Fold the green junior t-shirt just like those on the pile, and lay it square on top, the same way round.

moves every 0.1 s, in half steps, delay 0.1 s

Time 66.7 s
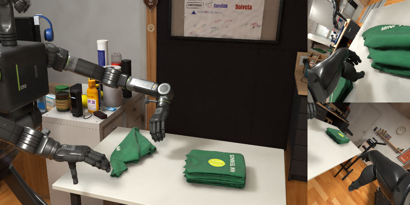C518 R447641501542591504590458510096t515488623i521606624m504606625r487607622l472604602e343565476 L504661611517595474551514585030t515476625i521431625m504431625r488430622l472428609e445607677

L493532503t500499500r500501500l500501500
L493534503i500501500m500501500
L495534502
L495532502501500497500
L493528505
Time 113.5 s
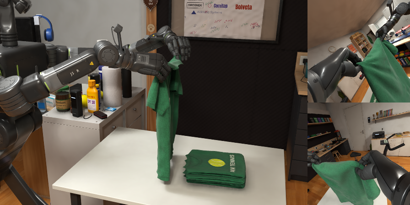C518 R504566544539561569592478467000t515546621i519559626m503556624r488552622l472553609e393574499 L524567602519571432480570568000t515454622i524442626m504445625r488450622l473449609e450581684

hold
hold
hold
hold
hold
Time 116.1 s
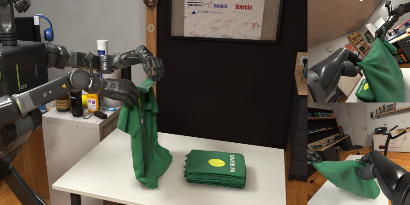C518 R476593554534562570594480472000t515546621i519559626m503556624r488552622l472553609e372587485 L495593612519572433480569569000t515454622i524442626m504445625r488450622l473449609e431597713

R462530512497492503500 L459532511503502501500
R462534512497494503500 L459532511503504501500
R460536513498494505500 L462534512
R462536512498492505500 L462536512504502500500
R462536512497492503500 L461536511
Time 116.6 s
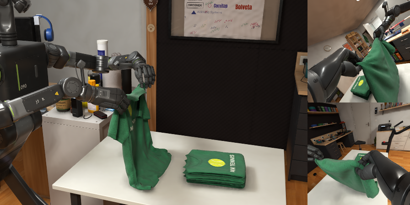C518 R466602557527565571596483478000t515546621i519559626m503556624r488552622l472553609e366590483 L485602615517574435481567571000t515454622i524442626m504445625r488450622l473449609e424598720

R462536512497492503500 L462536512503502501500
R462536512497492503500 L462536512503502501500
R464536512497492503500 L462536512503502501500
R464538512497494503500e482502495 L464538512503502501500
R464540512498494505500 L464540512503504501500
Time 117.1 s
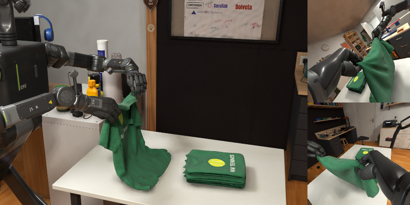C518 R456612561521568570598485485000t515546621i519559626m503556624r488552622l472553609e361592481 L476612619516575436482566573000t515454622i524442626m504445625r488450622l473449609e417599726

R465538511498492505500 L464538512504502500500
R465538511497492503500 L465538511504502500500
R467536510495494504500 L465538509504502500500
R465538511495494504500 L466538508505502502500
R467540510495494504500 L467538510505502502500
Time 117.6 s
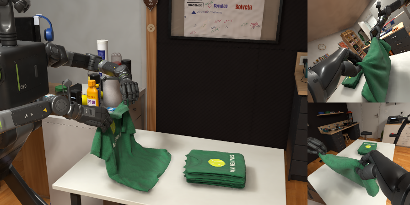C518 R448622563514570569599489491000t515546621i519559626m503556624r488552622l472553609e357594481 L467622621514577438483563576000t515454622i524442626m504445625r488450622l473449609e412598730

R470538511495494502500 L467538510505502502500
R470536511495494502500 L469536509504502500500
R470536511495494504500 L472536510504502500500
R470538511495494504500 L471536508505504502500
R472538510495494504500 L471536508505504502500
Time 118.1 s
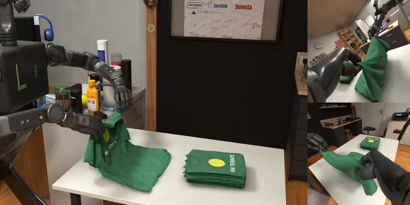C518 R440632566509574567600491497000t515546621i519559626m503556624r488552622l472553609e354597481 L460632624513580442483560578000t515454622i524442626m504445625r488450622l473449609e407597733

R473538508495494502500 L471538508505502502500
R475536507495494502500 L474536509504502500500
R475536509495494504500 L473536508504502500500
R475534509495494504500 L475534507504502500500
R475534509495496504500 L475534507505502502500
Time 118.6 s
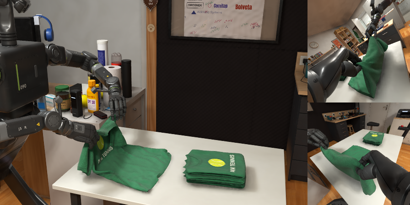C518 R432643569502577563600495503000t515546621i519559626m503556624r488552622l472553609e352601481 L452643627511583445485556581000t515454622i524442626m504445625r488450622l473449609e403598734

R477534508495496502500 L477534508505502502500e486508504
R477534508495496502500 L477534508504502500500
R477534508496494502500 L477534508504502500500
R477534508497494503500 L478534505504502500500
R481534506495496504500 L478534505504500500500
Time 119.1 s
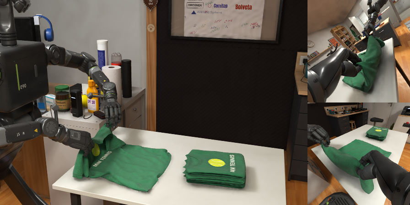C518 R426653571498580560600497508000t515546621i519559626m503556624r488552622l472553609e350604482 L446653629509585448486553584000t515454622i524442626m504445625r488450622l473449609e400600735

R481536506495496504500e501508502 L479534507505500502500
R481534506496496502500 L481532506505502502500
R483530505496496502500 L483530505
R488518503 L488518503
L494506501
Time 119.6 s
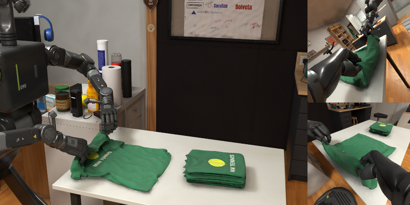C518 R422661572494582557599500511000t515546621i519559626m503556624r488552622l472553609e350606483 L441660630508587451486550585000t515454622i524442626m504445625r488450622l473449609e399601735

hold
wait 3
L502500499
R504500498 L504500500
hold
hold
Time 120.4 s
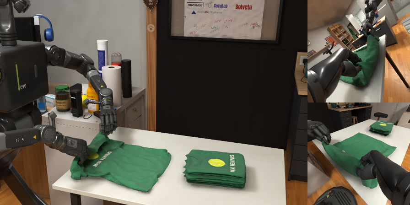C518 R422661572494582557599500511000t515546621i519559626m503556624r488552622l472553609e350607483 L441661631508587451486550585000t515454622i524442626m504445625r488450622l473449609e398602735

hold
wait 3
R498502501t503518491i501483493 L499502498t503480490i496518493m500508496l500499500
R498504501t502507497i501490496m501497499r500503500l500504500 L497504499t501492496i496511496m500503498r500497500l499496500
R497504499t500493502i501497499m501501500r500507500l500505500 L496504502t500506502i497502499m500498500r500493500l498492500
R497504499t499488504i499501500m500503501r500508500l500505500 L498504501t500510503i498501499m500497500r500493500l499493500
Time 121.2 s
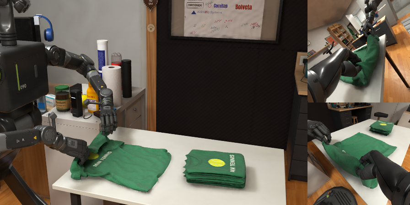C518 R422662573494582557599500511000t516545621i521558626m504556625r488555622l472556609e350607483 L441662631508587451486550585000t514455622i522442626m504445625r488447622l472445609e398602735

R496504500t499485504i499504500m500506501r500507500l500506500 L497504499t501514503i499497499m500493500r500492500l501493500
R496504502t500491502i500503500m500504501r500503500 L496504500t501509501i499498499m500496500r500497500l501497500
R497504499t500494500i500504500m500504500r500504500l500506500 L496504500t500507500i500494500m500494500r500494500l501494500
R497504499t500500499i500501500m500501500r500501500l500503500 L498504501t500501499i500498500m500499500r500497500l500497500
R497504499t500497500i500505500m500504500r500505500l500505500 L498504501t500504500i500495500m500496500r500494500l500494500
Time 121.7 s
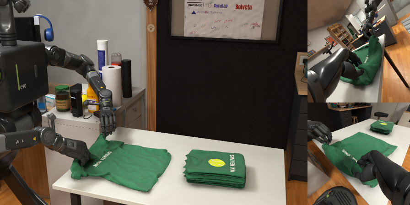C518 R421663573494582557599500511017t515531625i521562626m504562626r488563622l472564609e349608484 L440663631508587451486550585017t515469624i521438625m504437625r488438622l472436609e397603735

R496504502t500499500i500502500m500502500r500502500l500502500 L497504499t500502500i500498500m500498500r500497500l500497500
R498504501t500495500i500505500m500505500r500505500l500505500 L496504500t500505500i500495500m500495500r500495500l500495500
R497504499t500498500i500501500m500501500r500501500l500502500 L496504500t500502500i500498500m500497500r500498500l500498500
R497504499t500494500i500505500m500505500r500505500l500505500 L496504502t500505500i500495500m500495500r500495500l500495500
Rt500498500i500501500m500502500r500502500l500502500 L498500501t500502500i500497500m500498500r500497500l500497500
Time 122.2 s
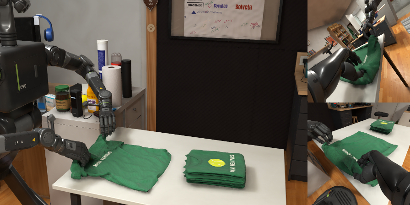C518 R420664573494582557599500511024t515527625i521566625m504566626r488567622l472569609e349609484 L439664631508587451486550585025t515473624i521433625m504433625r488433622l472431609e397603735

R499488492t500496500i500504500m500504500r500504500l500504500 L501486506t500503500i500497500m500497500r500497500l500497500
R502472484t500499500i500502500m500501500r500501500l501501500 L502470510t500503500i500498500m500498500r500498500l500498500
R506462478t500497500i500503500m500502500r500502500l501502500 L504460514
R505458476 L505458515i500498500m500498500r500498500l500498500
R506456473m500502500r500502500l500502500 L504456518
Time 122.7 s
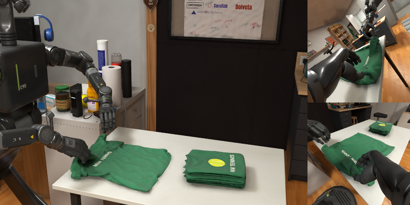C518 R420659570494582557599500511033t515523625i521571626m504571626r488571622l473573609e348605482 L439658634508587451486550585034t515478624i521429625m504429625r488428622l472426609e397598737

R506454473t500498500i500501500m500502500r500502500 L504452518t500501500
R507456475i500501500 L504452520
R505458476i500501500r500501500l500501500 L504456514t500502500i500499500m500499500r500499500l500499500
R504462479i500501500l500501500 L502462510500502500500
R504468483 L502468510e530414489
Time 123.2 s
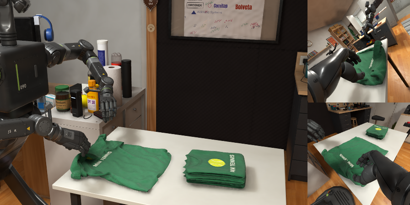C518 R421647563494582557599500511037t515521624i521573626m504573626r488573622l473575609e345595478 L440646639508587451486550586038t515479624i521427625m504427625r487426622l472425609e399580740

R505478487e498488496 L505476511500500500500e528422490
R501492493e500496496 L505490507
hold
hold
hold
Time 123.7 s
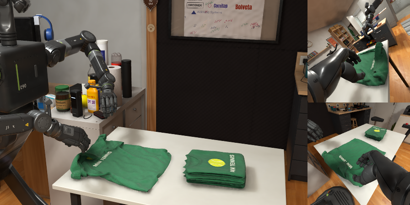C518 R422643562494582557599500511037t515521624i521573626m504573626r488573622l473575609e344592478 L441643640508587451486550586038t515480624i521427625m504427625r487426622l472424609e402570738

hold
hold
L504498500502498499500
L515500500501494497500
L534500503499488494500
L558502507500478489500
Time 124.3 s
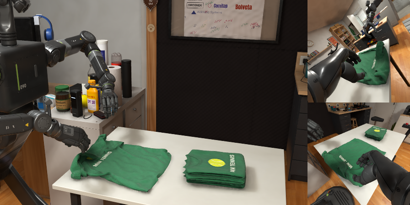C518 R422644562494582557599500511037t515521624i521573626m504573626r488573622l473575609e344592478 L443643640510587451484550585038t515480624i521427625m504427625r487426622l472424609e402570738

L582504512501470487500
L603506516500462485500
L619506522500454485500
L629506526498448486500
L634510526500444489500e506592480
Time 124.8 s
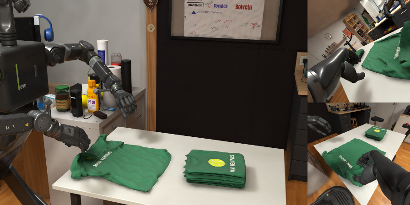C518 R422644562494582557599500511037t515521624i521573626m504573626r488573622l473575609e344592478 L472645646538583460461554575038t515480624i521427625m504427625r487426622l472424609e399588738

L631516525500442496500e514602468
R501500497 L622522519501444502500e524604455
L612524507500448509500e534602439
L597526488500452515500
L581528466501460522500
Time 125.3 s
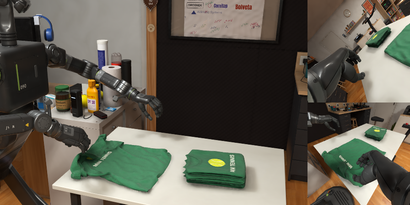C518 R422644562494582557599500511037t515521624i521573626m504573626r488573622l473575609e344592478 L501650651549585480432552551038t515480624i521427625m504427625r487426622l472424609e405608730

L565526445501468526500e561572401
L550518425502476530500e564558393
L531510408505484531500e565542390
L517498399507492530500e566522392
L503490398506498528500e558508398
